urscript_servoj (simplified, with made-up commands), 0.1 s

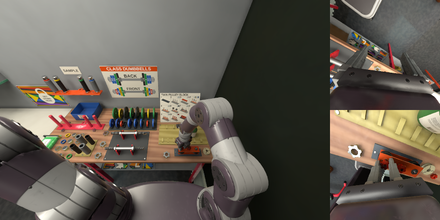R joints -13 18 37 104 1 21 162, 378 -116 828, 0 0 -100, 50 -86 0, 24. L joints 64 0 27 131 0 23 -39, 165 402 903, 0 -1 -100, -42 91 0, 94. Torso joints 655. Base. Camera 22 1 1535, 71 0 -70, 0 -100 0
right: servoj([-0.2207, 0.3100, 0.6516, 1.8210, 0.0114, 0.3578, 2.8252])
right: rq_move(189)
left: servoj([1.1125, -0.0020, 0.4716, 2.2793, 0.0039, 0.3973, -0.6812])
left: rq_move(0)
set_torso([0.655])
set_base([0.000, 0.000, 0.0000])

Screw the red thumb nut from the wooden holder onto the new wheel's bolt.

right: servoj([-0.2274, 0.3123, 0.6535, 1.8207, -0.0065, 0.3513, 2.8812])
right: rq_move(255)
left: servoj([1.1119, -0.0023, 0.4711, 2.2792, 0.0036, 0.3982, -0.6803])
